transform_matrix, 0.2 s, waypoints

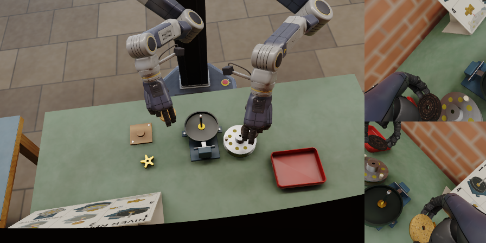R 522 -87 136, 0 0 -100, 96 26 0, 48, tips 16 15 124, 24 79 126, 6 79 126, -10 42 56, -22 42 51. L 603 168 129, 0 0 -100, -97 26 0, 48, tips 15 -16 124, 24 -78 126, 6 -79 125, -10 -42 56, -22 -42 51. Base. Camera 1065 22 1023, -50 -6 -87, 4 99 -9
right matrix: -0.262 0.965 -0.002 0.522 0.965 0.262 -0.002 -0.087 -0.002 -0.002 -1.000 0.136; gripper: 0.048; thumb: 0.016 0.015 0.124; index: 0.024 0.079 0.126; middle: 0.006 0.079 0.126; ring: -0.010 0.042 0.056; little: -0.022 0.042 0.051
left matrix: -0.261 -0.965 -0.001 0.603 -0.965 0.261 0.001 0.168 -0.001 0.001 -1.000 0.129; gripper: 0.048; thumb: 0.015 -0.016 0.124; index: 0.024 -0.078 0.126; middle: 0.006 -0.079 0.125; ring: -0.010 -0.042 0.056; little: -0.022 -0.042 0.051
base: 0.000 0.000 0.000

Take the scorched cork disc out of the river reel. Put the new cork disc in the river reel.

right matrix: -0.263 0.965 0.000 0.530 0.965 0.263 -0.001 0.006 -0.001 0.000 -1.000 0.144; gripper: 0.034; thumb: 0.016 0.035 0.121; index: 0.023 0.070 0.124; middle: 0.006 0.068 0.123; ring: -0.010 0.043 0.056; little: -0.021 0.041 0.052
left matrix: -0.259 -0.966 -0.001 0.644 -0.966 0.259 -0.006 0.254 0.006 -0.001 -1.000 0.112; gripper: 0.033; thumb: 0.016 -0.034 0.121; index: 0.023 -0.068 0.124; middle: 0.006 -0.069 0.123; ring: -0.011 -0.042 0.056; little: -0.021 -0.041 0.052
